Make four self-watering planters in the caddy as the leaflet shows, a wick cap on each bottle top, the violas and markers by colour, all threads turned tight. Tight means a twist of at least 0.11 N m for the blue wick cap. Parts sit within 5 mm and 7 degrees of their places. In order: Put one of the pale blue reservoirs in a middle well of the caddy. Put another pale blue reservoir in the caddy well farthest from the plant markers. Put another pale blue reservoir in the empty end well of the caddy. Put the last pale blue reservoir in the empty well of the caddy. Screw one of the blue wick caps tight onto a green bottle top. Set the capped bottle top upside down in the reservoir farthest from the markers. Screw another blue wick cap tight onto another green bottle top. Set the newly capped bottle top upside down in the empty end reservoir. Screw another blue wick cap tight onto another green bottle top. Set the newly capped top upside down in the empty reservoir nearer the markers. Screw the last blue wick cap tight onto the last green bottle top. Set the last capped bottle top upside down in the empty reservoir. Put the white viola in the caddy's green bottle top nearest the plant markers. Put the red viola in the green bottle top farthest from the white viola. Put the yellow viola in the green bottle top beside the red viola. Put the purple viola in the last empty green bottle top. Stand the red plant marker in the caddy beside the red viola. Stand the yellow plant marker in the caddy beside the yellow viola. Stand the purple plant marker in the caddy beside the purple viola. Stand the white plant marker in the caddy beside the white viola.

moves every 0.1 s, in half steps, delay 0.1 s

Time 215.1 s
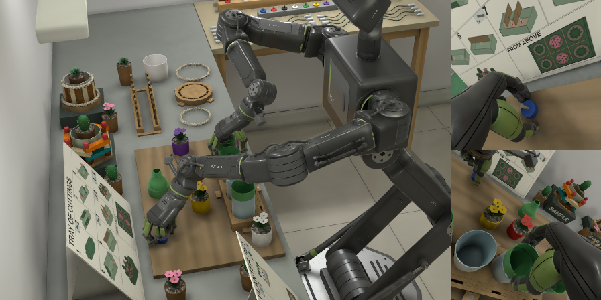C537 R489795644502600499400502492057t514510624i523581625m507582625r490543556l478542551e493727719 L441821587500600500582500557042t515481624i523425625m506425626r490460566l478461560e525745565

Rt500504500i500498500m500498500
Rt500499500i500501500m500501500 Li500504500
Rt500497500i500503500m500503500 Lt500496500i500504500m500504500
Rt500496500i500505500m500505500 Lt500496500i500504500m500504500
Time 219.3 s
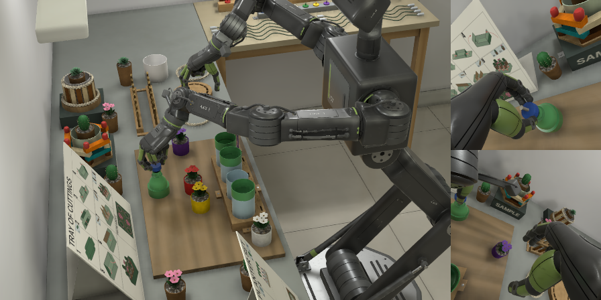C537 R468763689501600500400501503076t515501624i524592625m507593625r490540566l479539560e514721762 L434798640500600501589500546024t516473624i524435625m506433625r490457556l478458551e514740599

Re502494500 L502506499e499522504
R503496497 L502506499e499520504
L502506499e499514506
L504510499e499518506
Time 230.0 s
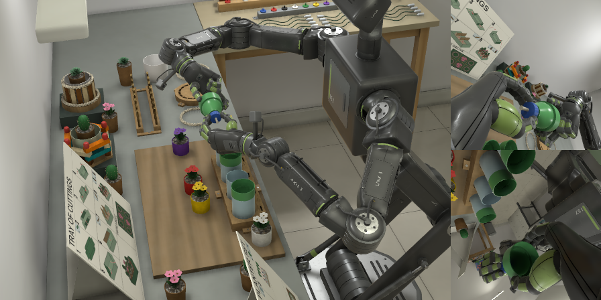C537 R476749645522500402578560517058t515510624i524584625m506584625r490543556l478542551e497745742 L481750625479500598596480521023t516473624i524436625m506434625r490457556l478458551e568772535

R501498504t500496500i500504500m500504500 L501498502t499479494m500510496
R499500520t500486500i499514500m500514500r500500503l501498502 Lt499485496i498508498m500508497
R494500540500500502500t500486500m500514500r500499503l500499502 L502496500500500498500i498507498
R493498535492500531500t500490500i500509500m500509500r500499507l501498506 L500496500508500467500e487476495
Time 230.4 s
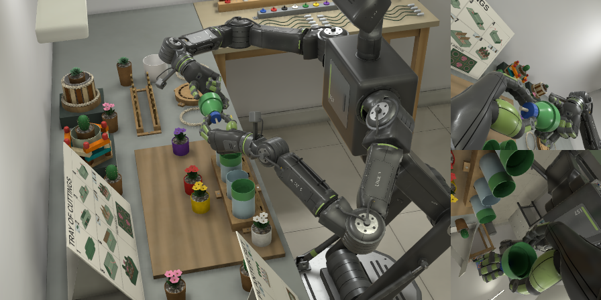C537 R476750648521499402578560516077t515501625i524594626m507593625r490541557l478541552e498745743 L481750625479500598596480521024t514474624i523436625m507434625r490457556l478458551e568772535

R498498516483500566500l500500504 L500496500518498428500t502484496
R503498503481500584500l500499502e523486547 L502498500521498406500t502481495i499508498m500509497
R504498501480500588500r500500502l500500502 L502498500523500401500t502479493i499510497m500510496
R502498500480500590500r500500502 L502496500525500401500t502477493i499511497m499511496
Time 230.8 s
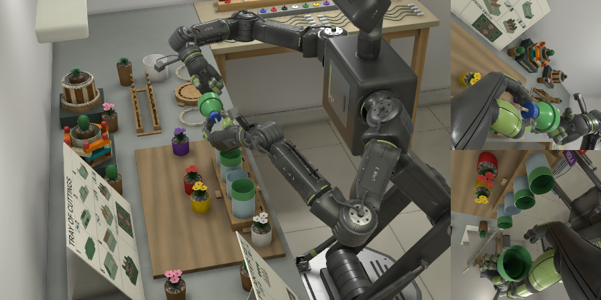C537 R475750651521499402540591508089t515495625i524599625m507599625r490540563l478540556e502744751 L481750625478500598570431516024t514474624i523436625m507434625r490457556l478458551e562766535

R500498502480502588500r500500502 L501498502524500403500
R501496502480502588500r500500502l500500502 L501498502522502403500
R504498501480500588500 L503498503522502403500m500512495
R502498500480500588500e535512540 L503498503525500401500e451480531
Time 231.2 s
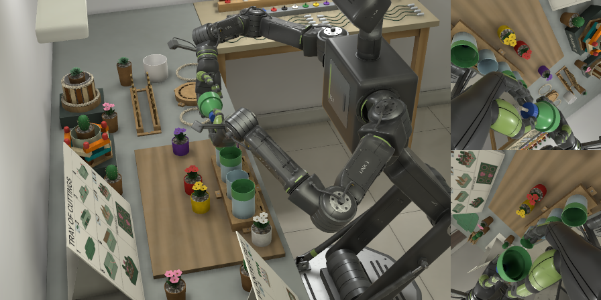C537 R475750651521499402474596493089t515495625i524599625m507599625r490540566l478540559e509745762 L481750625479500598504400501023t514473624i524436625m506434625r490457556l478458551e550759540

R502498500480502588500l501499501 L504500501525500401500
R502498500480502588500 L502500500524500403500
R502498500481502584500 L502500500523500407500t503477493
R504496501486500556500 L502498500516500438500
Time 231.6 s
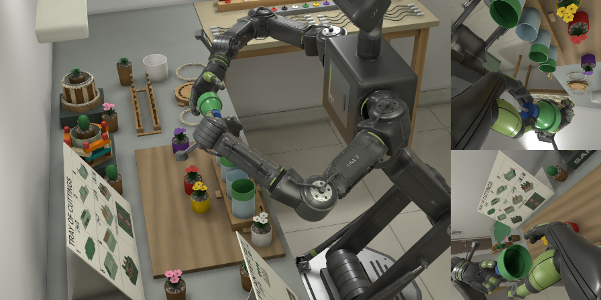C537 R475750651521499402420557482089t515495625i524599625m507599625r490540566l479539560e517749770 L481750625479500598434426486023t514473624i524436625m506434625r490457556l478458551e541757547

R504496499495500521500 L502498500506500475500
L504498499501500496500t503479493i498510497m500510496
R502498499 L504498499t502484496i498507498m500508498
R502498499500500500500
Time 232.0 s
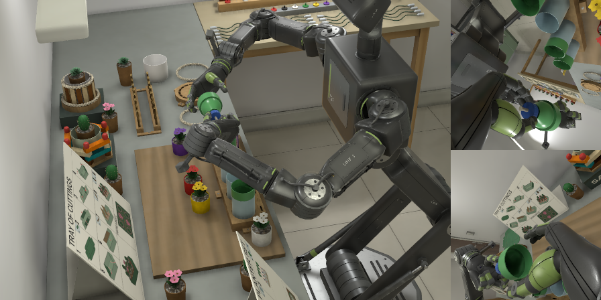C537 R475749651521499402411542480089t515495625i524599625m507599625r490540566l479539560e519751771 L481750625479500598421441484023t516473624i524436625m507434625r490457556l478458551e538758550

Lm500508497
hold
L501498502
hold
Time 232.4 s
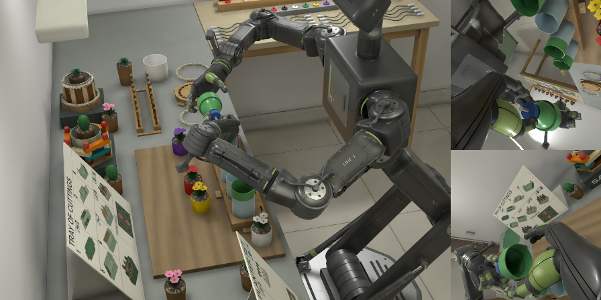C537 R475749651521499402411542480089t515495625i524599625m507599625r490540566l479539560e519751771 L481750625479500598421441483024t516474624i523436625m507434625r490457556l478458551e538758550

L502498500
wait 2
R499500498498500500500t500504500i500495500m500495500
R498500493
R503498478498498500500t500504500m500495500
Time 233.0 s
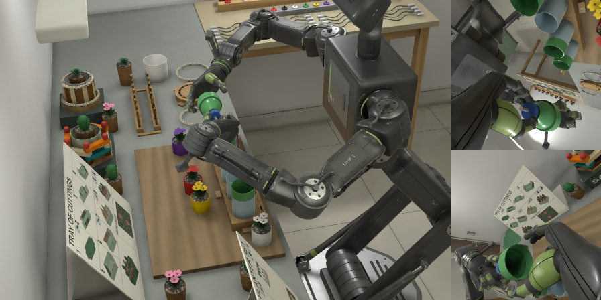C537 R474750651521498402411542480084t515497625i524596626m506596625r490540566l479539560e519751771 L481750626479500598421441483024t516474624i523436625m507434625r490457556l478458551e538758550

R511496466t500504500i500496500m500495500
R509498473498500500500t500504500i500496500m500495500
Ri500495500m500495500
Rt500503500i500496500m500495500
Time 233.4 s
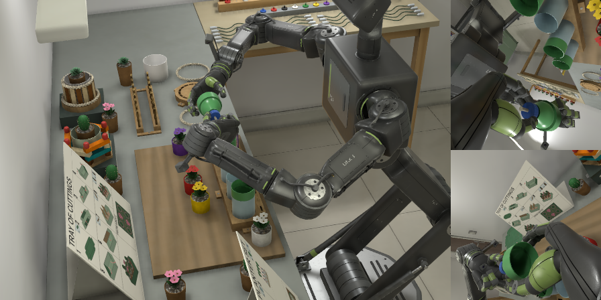C537 R475750646522497402412542479073t515502625i524591626m506590625r490540566l479539560e515753767 L481750625479500598421441483024t516474624i523436625m507434625r490457556l478458551e538758550

Rt500503500i500496500m500495500
Rt500503500i500495500m500495500
Rt500503500i500495500m500495500
Rt500503500i500495500m500495500
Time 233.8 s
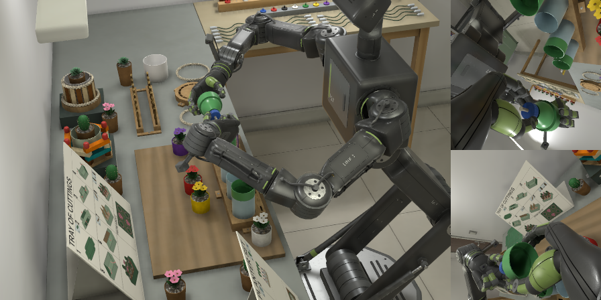C537 R475750646522497402412542479065t515505625i524585625m506584625r490540566l479539560e515753767 L481750626479500598421440483024t516474624i523436625m507434625r490457556l478458551e538758550

R502498500501500494500t500503500i500495500m500495500 L502498500499500504500
R502496500512500462500t500499500i500495500m500501500 L502500500495500521500
R502496499523502425500t500502500i500499500m500499500 L502500500490500541500
R505496497526500403500t501510500i500498500m500496499r500500498l500500498e466458465 L502500500487500552500t500483495
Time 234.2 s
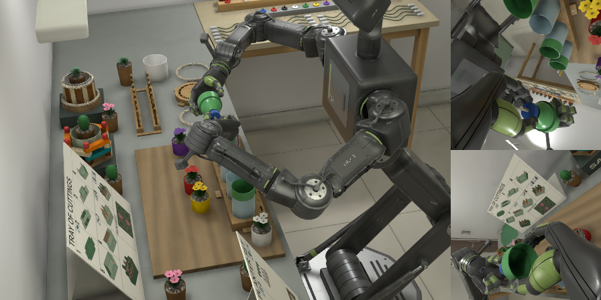C537 R475749646521498402422560482062t514505625i524581626m506582625r490540566l479539560e514752767 L481750626479500598428432485024t516474625i523436625m507434625r490457556l478458551e538757550

R505496495526500395500t502517499i499495499m500492498r500500497l500500497 L502498499486500556500
R505496497524500395500t502517499i499493499l501500497 L502498500485500558500
R504498499524498395500t502517499i499491499m500490498r500500497l501500497 L502498500485500558500
R502498499523498392500r500500497 L502498500486500556500
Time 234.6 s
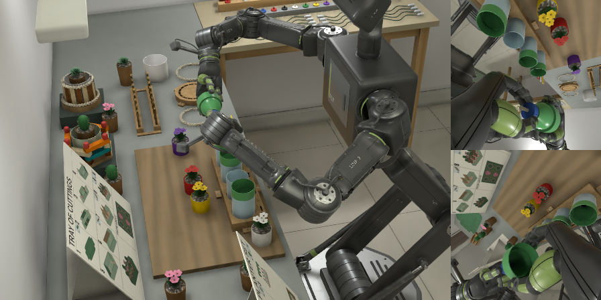C537 R476749646520500402488599497058t515508624i524581625m506581625r490540563l479539557e507745759 L481751626479500598464407493024t516474624i523436625m507434625r490457556l478458551e542757545

R502498499523500392500l500500498 L502496500486502556500
R502500499525500393500r500500497l500500498e469502441 L502496499486502556500
R502500499524500397500 L502498500486500554500
R500498498516500430500r500500497l500501498 L504498501491500537500t499483496m499507498
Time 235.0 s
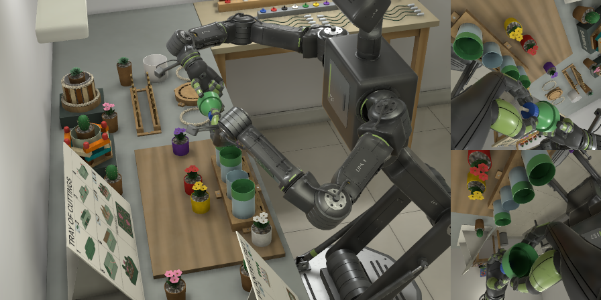C537 R476749646521500402563576514057t515509625i524580625m507581625r491540560l479539554e499744747 L481750626479501598506400502024t516474624i523436625m507434625r490457556l478458551e548758541

L504498501496500516500
R502498500499502496500
Rr499501498l500501499 L503498503t499481494i499509497m500508497
Lt499477492i499510496m500510496
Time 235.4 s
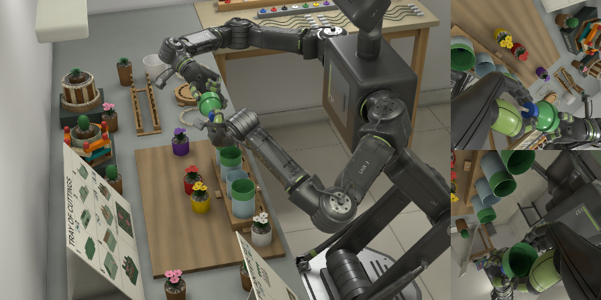C537 R476749646521500402578560517057t515509625i524580625m507581625r491540558l479540553e497745742 L481750626479501598518402504024t516474625i523436625m506434625r490457556l478458551e551759540

L502498500496500516500i499511496
Rr500502499l500501499 L502498500491500535500e519502488
L504498501489500545500
R502498500 L504496501488500548500
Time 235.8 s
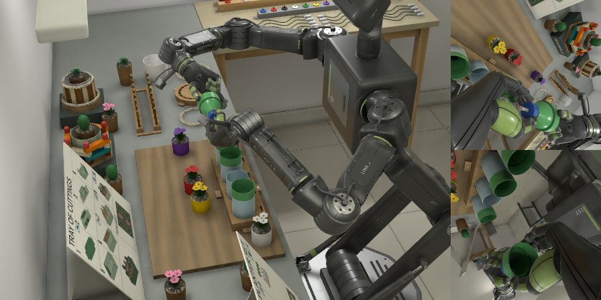C537 R476749645521500402578560517057t515509625i524580625m507581625r490542556l478541551e497745742 L480750626479501598534406508023t515473624i524436625m506434625r490457556l478458551e552760539

R502498500500500498500 L504496501488500548500
L504498501488500548500
L504498501490500549500
L504496501490500547500
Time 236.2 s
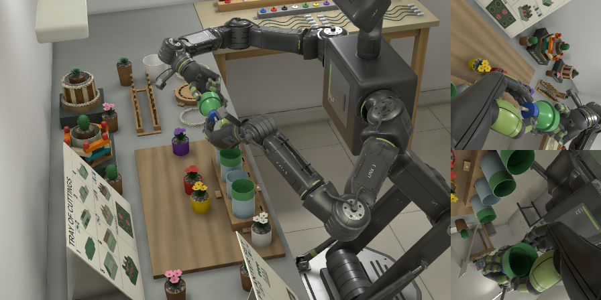C537 R476749645521500402579559517057t514509624i524580625m507581625r490542556l478542551e497745741 L481750626479501598565426515023t517473624i524436625m506434625r490457556l478458551e558762536

L504496501492500533500
R502498500500500500500t504516499m499491499 L501498502502500490500
L501500502
hold
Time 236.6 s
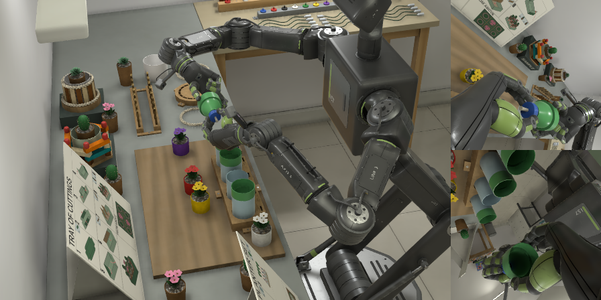C537 R476749645522500402578560518057t514509625i524580625m506580625r490542556l478542551e497745741 L481750626479500598572432516023t517473624i524436625m506434625r490457556l478458551e561765536

Lt496478493m500511496
hold
L504498501498500508500
L504498501491500537500
L504498501486500556500
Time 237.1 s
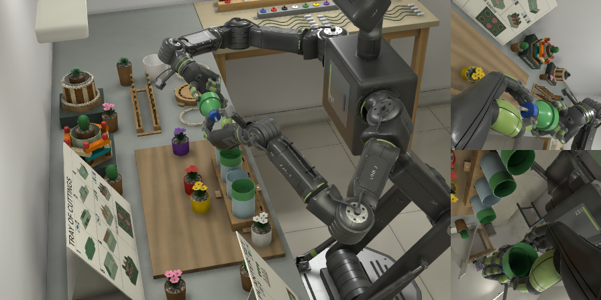C537 R476750645522500402578560518057t515509625i524580625m506580625r490542556l478542551e497745741 L481750626479500598573433516023t517473624i524436625m506434625r490457556l478458551e561764536

L504498501490500539500
Rt505515499 L504498501496500516500
hold
R501498502 Lt494478493
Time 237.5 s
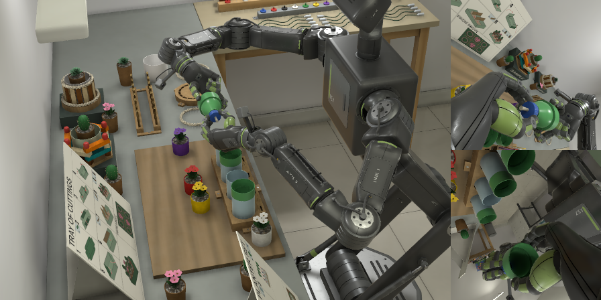C537 R476749645522500402578560518057t513509624i524580625m506581625r490542556l478542551e497745741 L481750626479500598588456519023t518473624i524435625m506434625r490457556l478458551e564768535

L501498502500500500500t496485496i499508498m500507498
Lt499495499i500502499m500502499
Lt500501500i500499500m500499500
Lt500503500i500497500m500496500
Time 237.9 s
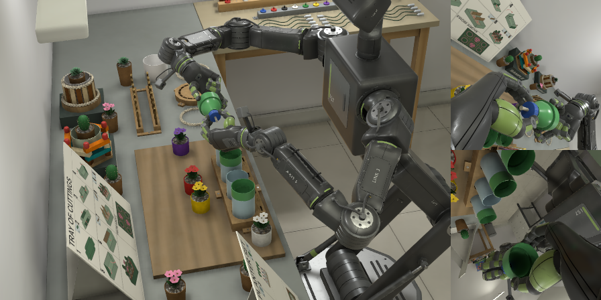C537 R476750646522500402578560518057t514509625i524580625m506581625r490542556l478542551e497745741 L481750626479500598588455519024t518473624i524435625m505434625r490457556l478458551e564768535

Lt498505500i500495500m500494500
Lt497511500i500489500m500489500r500501502l500501501
Lt497508500i499489500m501492500r500502506l500502505
Rt500516499 Li499494500r500502504
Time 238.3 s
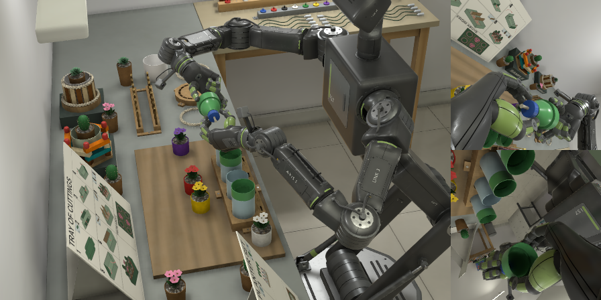C537 R476749646521500402578560517057t518508625i524580625m506580625r490542556l478542551e497745741 L481750626479500598588456519036t517479624i524428625m505427625r490457556l478459551e564768535

Li500499500r500502507l500501503
Ll501501503
R501498502500500502500t498516499 L503498497r500501505l501501503
R500498506497500512500 L506498485
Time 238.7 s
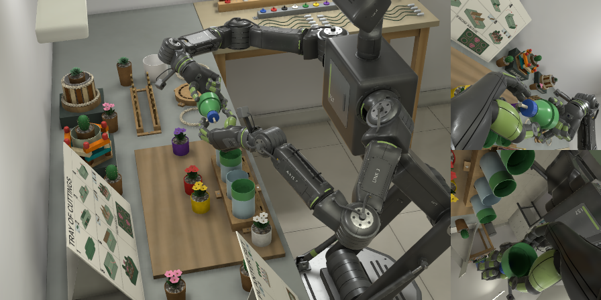C537 R476749645521500402579559517057t518508625i524580625m506580625r490542556l478542551e497745742 L481750626479500598588456519047t515484624i524422625m506423625r490460563l478461556e564768535

R502496509496500524500 L510498468498500500500l500500502
R504494509500498539500 L518496443492500498500
R506494508506496551500 L526494422483500496500
R511492499514492559500 L531490409465500491500
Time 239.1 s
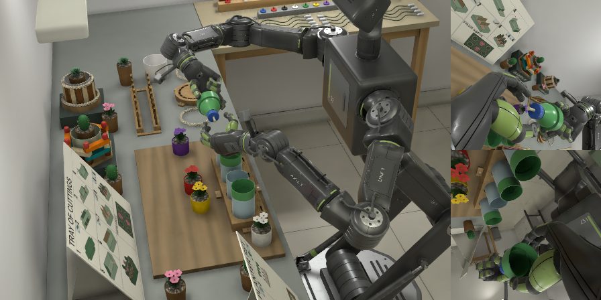C537 R476750647522503402567572517057t516508625i524580625m506580625r490542556l478542551e498744744 L483750619479503598587456520047t515484624i524422625m506423625r490460566l479461559e571765532

R513492489523490564500 L538488404450500487500
R517490482529486565500 L543488404435500486500
R517490480531482564500 L542492405428500482500
R518492478534478562500 L541498409424498481500
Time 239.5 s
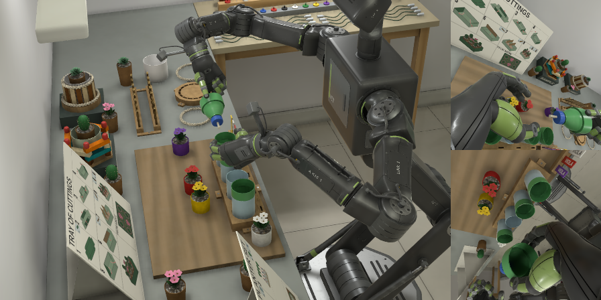C537 R478749645522529407526590534057t516508625i524580625m506580625r490542556l478542551e498733743 L490750598480538590584459536047t515484624i524422625m506423625r490460566l479461559e581753527

R520494478534474560500e499434454 L540506413424498481500
R520496476533468558500e501436449 L540516415426500482500
R520502476534464554500t499516498 L539522417428500482500
R520508476535460550500 L539526417430498482500
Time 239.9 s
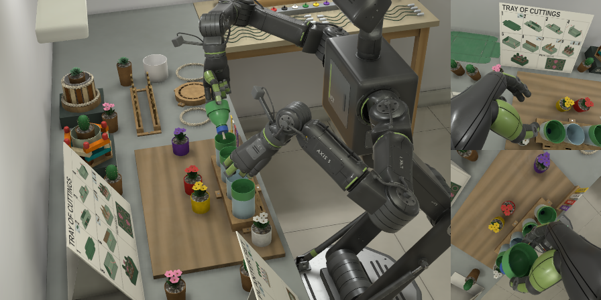C537 R482750640518561423476579556057t516508625i524580625m506580625r490542556l478542551e498720734 L499753576488582556580474555047t515484624i524422625m506423625r490460566l479461559e581746526

R521512474536456546500 L539528419434498483500
R521516474536454544500 L535528424446498486500
R521518474537452540500 L531524434459500490500
R521520474539448534500 L523518450474500496500
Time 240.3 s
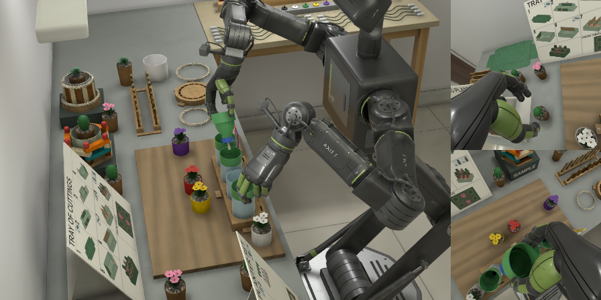C537 R485753636514582445438551560057t514508624i524580625m506580625r490542556l478542551e498711720 L506759558497599516578492563047t515484624i524422625m506423625r490460566l479461559e584744526

R521520474540446531500 L516512469488500499500
R520522476539444526500 L507504487496500499500
R523524475534442521500
R520532476527444515500
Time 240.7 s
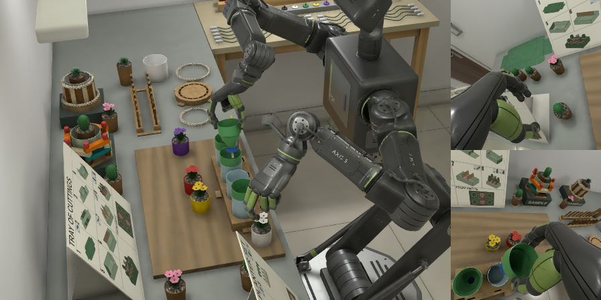C537 R490759630506598481407512534057t514508624i524580625m506580625r490542556l478542551e500707707 L511763547500600501577500563047t515484624i524422625m506423625r490460566l479461559e590744525

R517542482518448509500
R516560487510460502500
R510574492502474500500
R507582498497488497500
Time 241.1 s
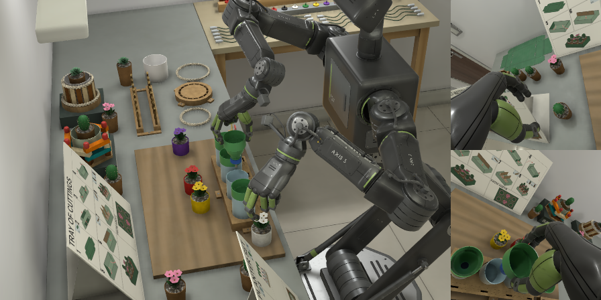C537 R493769626502600499400502498057t514508624i524580625m506580625r490542556l478542551e499710702 L510763547500600501577500563047t515484624i524422625m506423625r490460566l479461559e590744525

R503580503e487538495
R501560504497500497500
R503536503
R503516503
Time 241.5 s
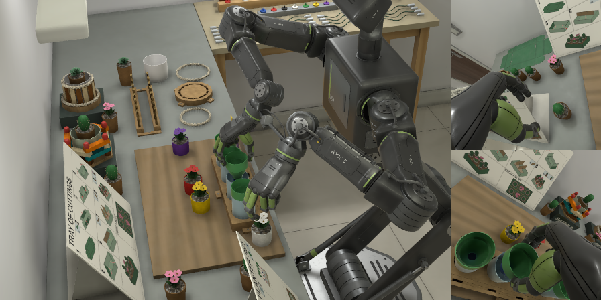C537 R493786625504600497400504492057t514508624i524580625m506580625r490542556l478542551e496718701 L510763547500600501577499563047t515484624i524422625m506423625r490460566l479461559e590744525

hold
hold
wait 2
R500496502
R499496504 L501496504
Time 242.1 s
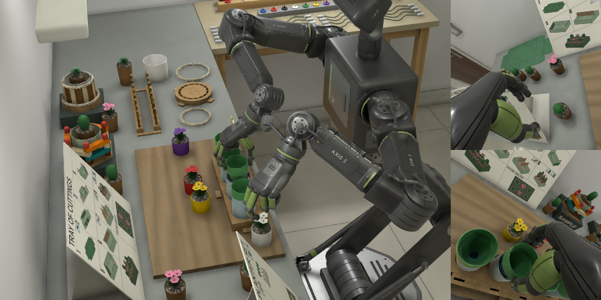C537 R494788625504600497400504492057t514508624i524580625m506580625r490542556l478542551e496719700 L510763547500600501577500563047t515484624i524422625m506423625r490460566l479461559e590744525

hold
R501498504 L501496504
hold
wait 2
R502502500501500504500
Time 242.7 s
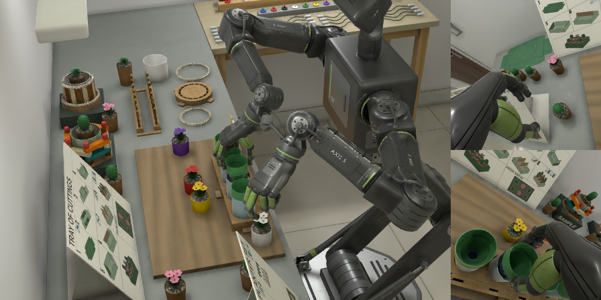C537 R493788625504600497400504492057t514508624i524580625m506580625r490542556l478542551e496719701 L510763548500600501577500563047t515484624i524422625m506423625r490460566l479461559e589744525

R502506499502500507500
R502508500
R500508502
R501510502
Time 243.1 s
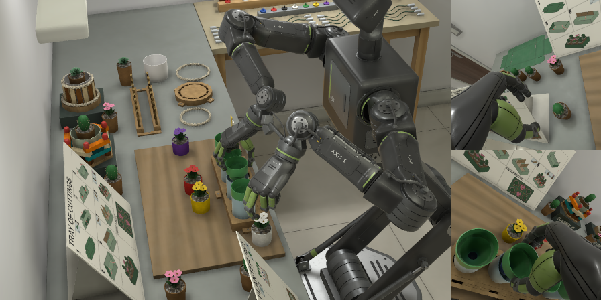C537 R493789625501600498400501492057t514508624i524580625m506580625r490542556l478542551e496719699 L510763548500600501577500563047t515484624i524422625m506423625r490460566l479461559e589744525

R501510502
R501508502
R501508502
R501508502
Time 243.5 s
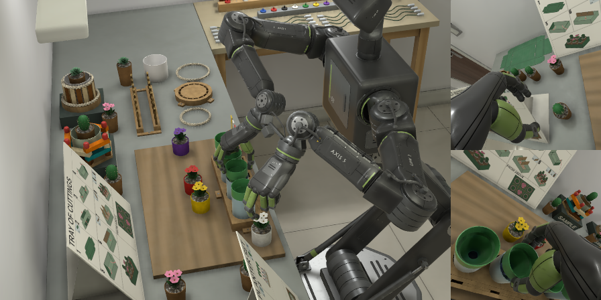C537 R493792625501600498400501492057t514508624i524580625m506580625r490542556l478542551e495721698 L510763548500600501577500563047t515484624i524422625m506423625r490460566l479461559e589744525

R501508502
R501508502
R501508502
Rt501516499
